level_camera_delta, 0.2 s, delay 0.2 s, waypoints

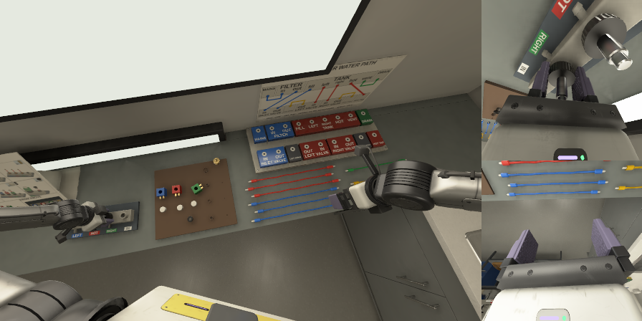R 307 504 93, -4 100 8, 94 1 33, 94. L -552 774 52, 0 100 1, -60 0 80, 40. Base. Head 12 69. Camera 836, 0 93 36, 100 0 0

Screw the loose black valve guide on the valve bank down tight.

R500500499 L499500499499500501508 B500500500
